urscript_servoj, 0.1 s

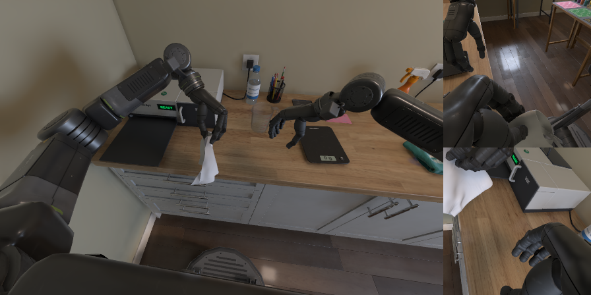R joints 79 52 -73 107 94 -63 6, 444 -126 1096, -16 12 -98, 63 77 -1, 44, tips 15 17 124, 21 76 125, 4 76 126, -13 77 122, -28 79 109. L joints 74 33 -62 85 121 -95 -20, 382 86 1132, -58 1 -82, -3 100 3, 0, tips 14 -37 124, 23 -51 125, 4 -51 126, -12 -47 121, -28 -49 109. Torso joints 390. Base. Head 8 50. Camera 69 10 1478, 63 9 -77, 14 -99 0
servoj([1.3765, 0.8989, -1.2729, 1.8609, 1.6440, -1.0939, 0.0978]) # right
rq_move(139) # right
set_thumb([0.015, 0.017, 0.124]) # right
set_index([0.021, 0.076, 0.125]) # right
set_middle([0.004, 0.076, 0.126]) # right
set_ring([-0.013, 0.077, 0.122]) # right
set_little([-0.028, 0.079, 0.109]) # right
servoj([1.2901, 0.5708, -1.0783, 1.4766, 2.1186, -1.6585, -0.3494]) # left
rq_move(255) # left
set_thumb([0.014, -0.037, 0.124]) # left
set_index([0.023, -0.051, 0.125]) # left
set_middle([0.004, -0.051, 0.126]) # left
set_ring([-0.012, -0.047, 0.121]) # left
set_little([-0.028, -0.049, 0.109]) # left
set_torso([0.390])
set_base([0.000, 0.000, 0.0000])
set_head([0.1405, 0.8741])

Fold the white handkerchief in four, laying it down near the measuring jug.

servoj([1.3986, 0.7711, -1.2728, 1.6856, 1.7684, -1.2144, -0.0300]) # right
rq_move(138) # right
set_middle([0.004, 0.076, 0.125]) # right
servoj([1.2868, 0.5587, -1.0799, 1.4891, 2.1128, -1.6430, -0.3324]) # left
set_thumb([0.017, -0.057, 0.116]) # left
set_index([0.020, -0.040, 0.120]) # left
set_middle([0.005, -0.043, 0.122]) # left
set_ring([-0.012, -0.045, 0.120]) # left
set_little([-0.027, -0.050, 0.109]) # left
set_base([0.000, 0.000, 0.0001])
